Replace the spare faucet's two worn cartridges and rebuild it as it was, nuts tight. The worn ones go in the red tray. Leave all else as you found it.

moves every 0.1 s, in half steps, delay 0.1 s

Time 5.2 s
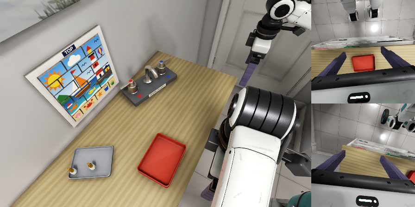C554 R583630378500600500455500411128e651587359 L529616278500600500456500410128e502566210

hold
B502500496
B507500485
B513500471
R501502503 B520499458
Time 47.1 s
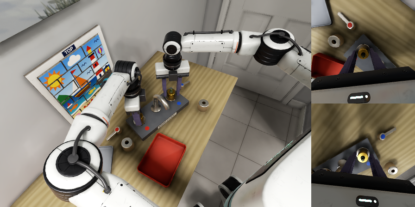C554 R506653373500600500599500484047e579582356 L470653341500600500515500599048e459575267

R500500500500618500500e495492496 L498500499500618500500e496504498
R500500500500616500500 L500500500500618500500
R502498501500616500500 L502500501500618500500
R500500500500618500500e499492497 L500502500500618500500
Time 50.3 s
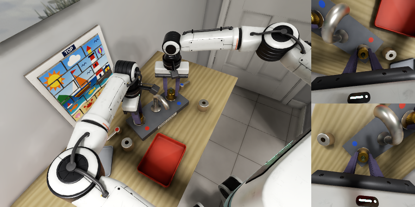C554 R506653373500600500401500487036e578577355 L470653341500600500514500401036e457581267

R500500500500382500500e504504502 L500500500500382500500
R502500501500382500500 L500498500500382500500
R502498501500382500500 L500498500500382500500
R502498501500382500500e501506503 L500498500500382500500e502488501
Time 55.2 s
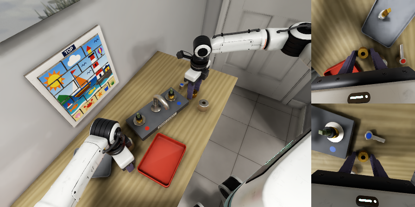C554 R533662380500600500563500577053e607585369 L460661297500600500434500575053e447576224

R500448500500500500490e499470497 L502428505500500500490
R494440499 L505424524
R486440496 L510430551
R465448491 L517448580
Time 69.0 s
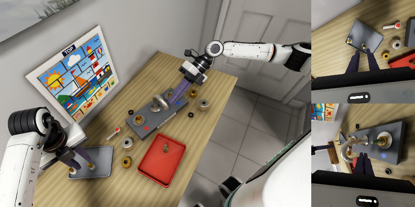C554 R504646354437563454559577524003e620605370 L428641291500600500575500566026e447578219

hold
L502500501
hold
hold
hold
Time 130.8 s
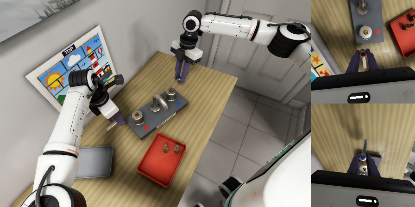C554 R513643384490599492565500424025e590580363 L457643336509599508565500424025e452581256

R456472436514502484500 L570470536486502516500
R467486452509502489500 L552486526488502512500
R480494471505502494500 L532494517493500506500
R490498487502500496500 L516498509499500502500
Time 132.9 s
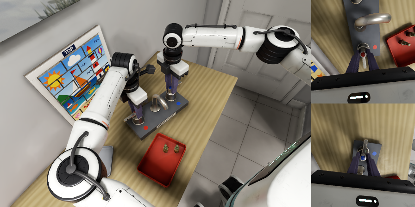C554 R506646373499600501564502423025e579580356 L469646342499600502565502424025e458580268

R500550500497500497500 L498550499
R500540500 L498540499
R500528500 L499528497
R500516500 L501516498
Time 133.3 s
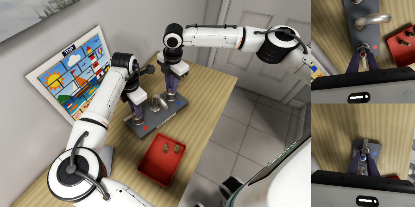C554 R506646373499600501564502423025e579580356 L469646342499600502565502424025e458580268

R500506500497500497516 L501506498496500498516
R500504500 L501502498e503490503
hold
R500502500
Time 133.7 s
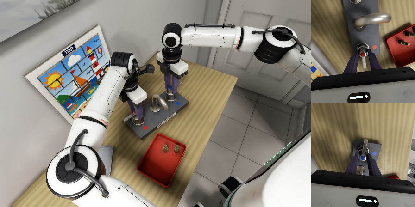C554 R506647373500600500564500423041e579580356 L469646342500600500565500424041e458579268

R500496500 L500498500
R500482500 L499484502
R500470500502498501524 L499470502500500500524
R501464498504492502500 L501462498503494503500
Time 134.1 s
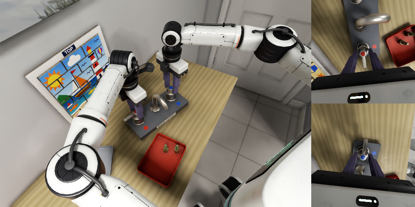C554 R505643373500600500565500424062e579578355 L469643342500600500565500424062e458577268

R503466497506482505500 L502466496508482506500
R506478496517458510500e547470523 L505478494517460510500
R508492493528436515500 L509492491527438514500
R509502489537426515500 L509502489537426515500
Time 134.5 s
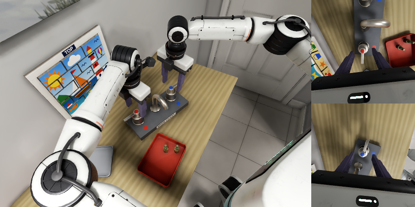C554 R507638372491599512584514448065e588572360 L470638341491599512584514447065e455574261

R510508487543422511500 L509508489543420511500
R511512485548420506500e553486519 L510512487549420504500
R511514485553422500500e542480510 L512514488553422500500e478548466
R511514485554424496500e531482505 L512514488556424497500e479588479
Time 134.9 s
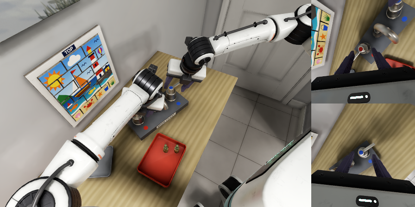C554 R509640369471589537596526512065e600569364 L473640338472589535596526511065e451577251

R511514485556430492500 L510514487561428492500e487580485
R513512486557440490500 L509510489560436489500e492552488
R509508489543458491500 L506506492543456491500e499522497
R502506495527474493500 L504506495527474493500e501512503
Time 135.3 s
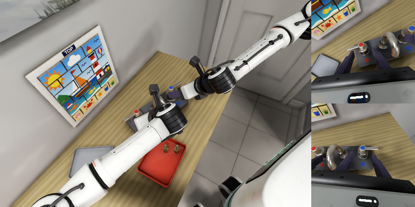C554 R511642366456573553580505560065e602566364 L475642335457573553580505559065e449590249

L503504499514488498500
R501502498503498499500 L500504500504496500500
L500502500
L500500500498500499500
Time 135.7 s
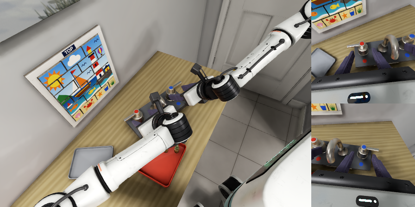C554 R511642365455571555577500564065e602565363 L475642335455570555577500564065e449591249

hold
hold
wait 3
L498502499
hold
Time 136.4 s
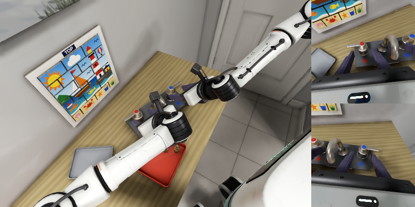C554 R511642366455571555577500564065e602565363 L475642335455571554577500564065e449591249

hold
hold
R494514508 L495514506
R486528518 L487528514
R477540527500498500500 L480538524
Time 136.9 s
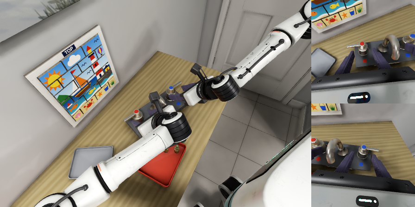C554 R510644367455571555577500564065e600567364 L474645336455571554577500564065e449592249

R474544530 L475542531
R477538527 L477538527
R482528520 L482528520
R491516511 L491514511
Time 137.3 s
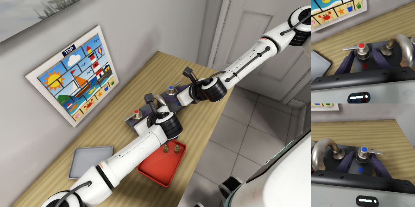C554 R505653373455571554577500564065e597573364 L469653342455571554577500564065e449596250

hold
hold
R500500500500500500460 L501500498500500500460
R500500500500500500460 L500500500500498500460
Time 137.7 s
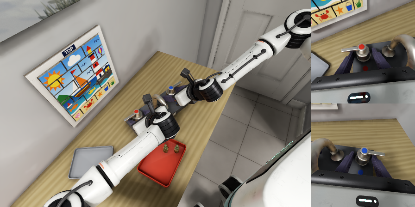C554 R504654374455571554577500564065e597574365 L468654343455571554577500564065e449597250

R500500500500500500460 L500500500500498500460
hold
L500500500500500500460
R500500500500500500460 L500500500500502500460
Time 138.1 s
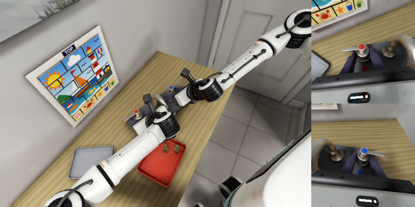C554 R504654374455571554576500564045e597574365 L468654343454571554576500564046e449597251

R499500502500500500490 L499500502500502500490
R495500515500500500490 L497500516500500500490
R492500533500500500490 L493500534500500500490e508496526
R487500558 L488500556e512494536
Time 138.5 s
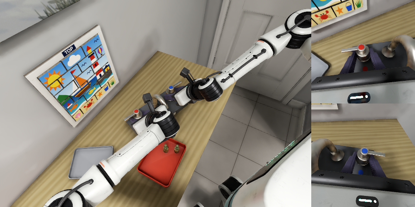C554 R504654376454571554576500565045e598574365 L468654345455571554577500564046e450596252

R486500570 L485500568e513494539
R485500572 L486500570
R486500570 L485500568502500501500
R486500570 L487500569
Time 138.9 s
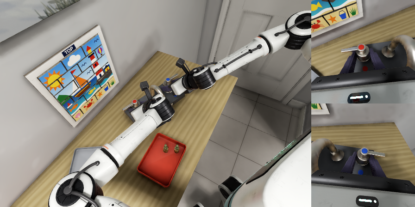C554 R501654390455571554576500565045e599576366 L465654359455571554577500564046e454596262

R486500570 L487500569
R486500570e494506499 L487500569
R486500570e490506498 L486500566
R487500569 L486500566
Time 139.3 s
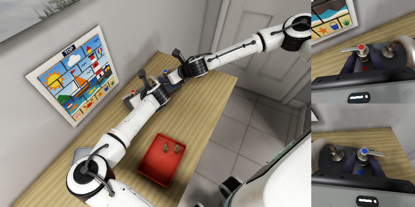C554 R498654404455571554576500565045e598578366 L462654374455571554577500564046e459597271

R488500567 L487500564
R487500558 L488500556
R490500546 L492500542
R495500526 L496500524
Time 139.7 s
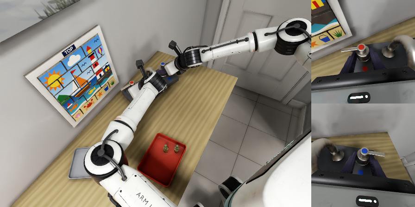C554 R495654416455571554576500565045e595581365 L459654385455571554577500564046e465597279

R499500513
hold
hold
R500502500500500500500
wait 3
R500500500500500500517 L500500500500500500516
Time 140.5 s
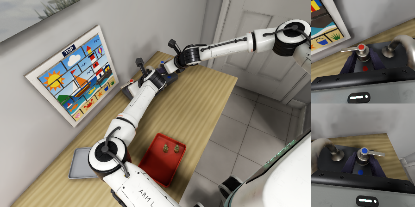C554 R495654417455571554576500565045e595581365 L459654386455571554577500564046e466597279

hold
hold
hold
hold
hold
